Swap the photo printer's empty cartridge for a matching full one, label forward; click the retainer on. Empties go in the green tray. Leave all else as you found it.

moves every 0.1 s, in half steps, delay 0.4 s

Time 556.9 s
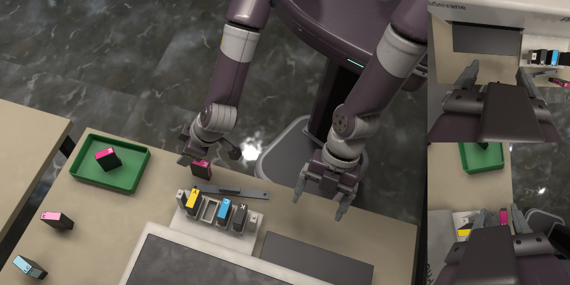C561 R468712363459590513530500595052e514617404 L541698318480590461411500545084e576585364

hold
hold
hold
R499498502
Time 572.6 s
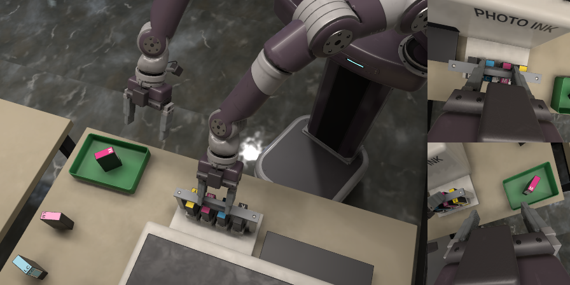C561 R442695372476587456412500548094e497600429 L484715326482585450406501535059e537614371

L502498501500500500517
hold
hold
hold
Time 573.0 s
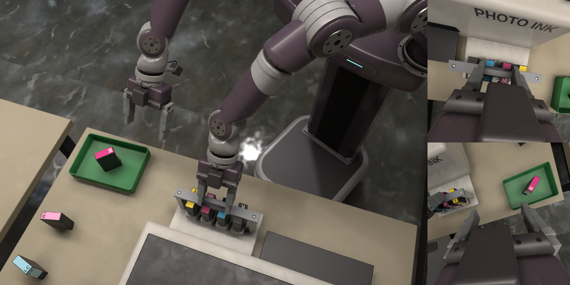C561 R442695373476587456412500548094e498599429 L484715326482585451406501535059e538614371

L504498500
L506482506
L510462514500500500505
L524444529502500501500
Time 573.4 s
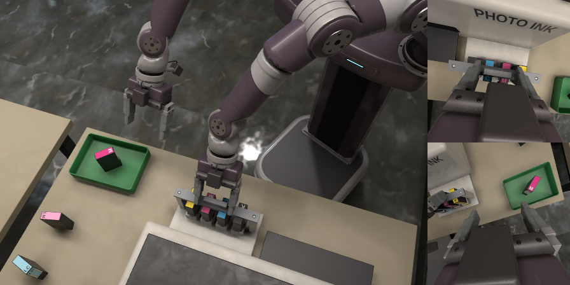C561 R442695373476587456412500548094e498599429 L484715326482585450406501535076e537614371

L539438543503500499508
L554446557506500499500
L563454565507500497505
L566462565508498495500
